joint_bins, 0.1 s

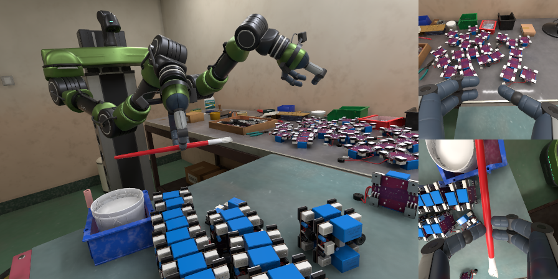R joints -15 66 62 -27 -88 -150, 801 -84 144, 10 -5 -99, -91 39 -11, 7, tips 0 -12 129, 12 12 131, -12 12 130. L joints -3 79 41 -36 -75 153, 845 347 252, 0 76 -65, 99 -7 -9, 28, tips 0 23 130, 12 -21 131, -12 -22 131. Torso joints 343. Camera 1245 -313 290, -80 55 -25, 58 81 -10

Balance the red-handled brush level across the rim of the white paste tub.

134 125 135 131 129 123 0 128 128 128 128 128 128 128 128 128 128 128 128 128 128 128 57 128 128 128 128 128 128 128 128 128 128
